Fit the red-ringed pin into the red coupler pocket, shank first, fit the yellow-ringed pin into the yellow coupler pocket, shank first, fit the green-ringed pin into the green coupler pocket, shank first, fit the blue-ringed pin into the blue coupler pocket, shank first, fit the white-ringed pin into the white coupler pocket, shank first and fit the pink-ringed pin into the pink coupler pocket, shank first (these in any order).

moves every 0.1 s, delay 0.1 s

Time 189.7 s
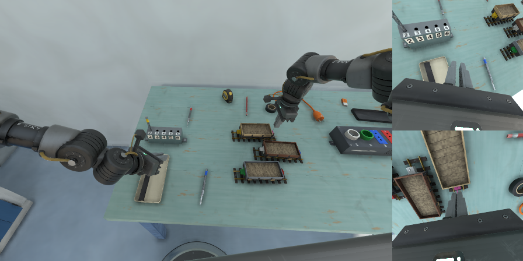C550 R597644376500600500502500600001e613544324 L475634330542571557583496444009e386555303 E494550

R500508500
R500505499
hold
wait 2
R500500500
R500501500
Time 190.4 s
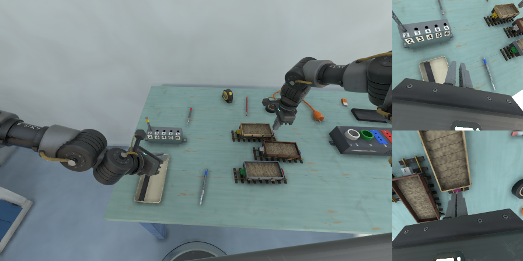C550 R597647376501600500502500600001e612547324 L475634330542571557583496444009e386555302 E494550

R500502500
R500502500
R500502500
R500502500
hold
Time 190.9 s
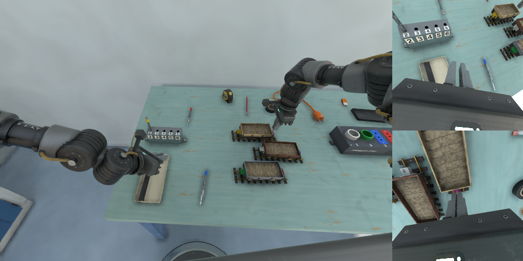C550 R597648376501600500502500600001e612547324 L475634330542571557583496444009e386555303 E494550

R500501500
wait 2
R500502500
R500504500
R500505500
R500505500
